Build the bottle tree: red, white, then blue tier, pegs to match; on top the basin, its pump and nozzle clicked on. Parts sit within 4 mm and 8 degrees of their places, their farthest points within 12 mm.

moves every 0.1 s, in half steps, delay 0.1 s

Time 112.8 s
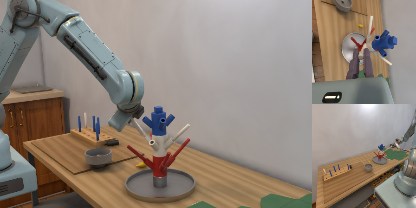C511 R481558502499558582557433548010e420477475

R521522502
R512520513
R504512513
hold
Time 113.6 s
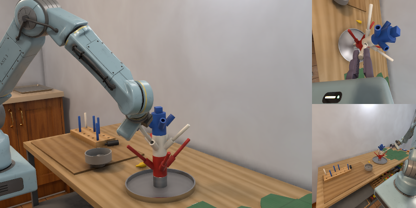C511 R486563501500557582556432547010e425482473

R508514511
R505512511
R505514511
R508518514
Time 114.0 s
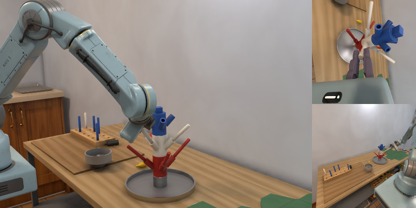C511 R487566503499557582555432548010e427484474

R510522519
R512526521
R511528523
R511526520
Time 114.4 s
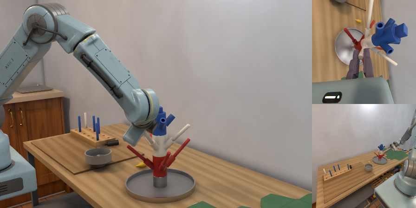C511 R489570506499556583555431547010e430486474

R507518516
hold
hold
R503506506
R501502501500500500513
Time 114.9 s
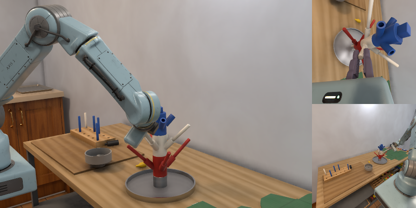C511 R490571507499556583555431547010e431487475

R500500500
hold
hold
R500498497
